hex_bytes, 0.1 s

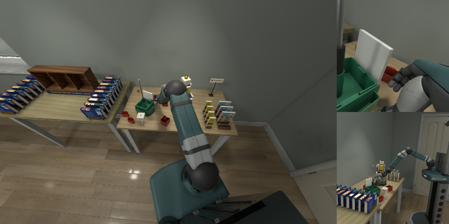R -115 766 753, -36 92 14, 10 -11 99, 44, tips 15 17 125, 21 76 126, 5 76 126. Base. Head -19 50. Camera 873, 0 77 64, 100 0 0

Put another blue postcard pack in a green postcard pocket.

78578E7497EE7CA7D69BD7F48128018007DE8028007C8802800800800800800
